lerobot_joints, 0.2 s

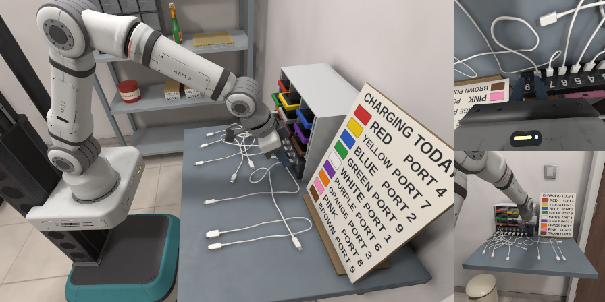R joints 9 23 96 9 31 -15, 697 -88 60, 51 0 -86, 1 100 0, 21. Torso joints 321. Camera 559 -555 508, -3 75 -66, 100 0 -5
{"j1.pos": 9.5, "j2.pos": 22.6, "j3.pos": 96.0, "j4.pos": 8.8, "j5.pos": 31.5, "j6.pos": -15.3, "grip.pos": 19, "t1.pos": 321.3}

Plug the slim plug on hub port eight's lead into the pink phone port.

{"j1.pos": 11.2, "j2.pos": 22.9, "j3.pos": 94.6, "j4.pos": -7.6, "j5.pos": 32.5, "j6.pos": 13.2, "grip.pos": 19, "t1.pos": 321.3}
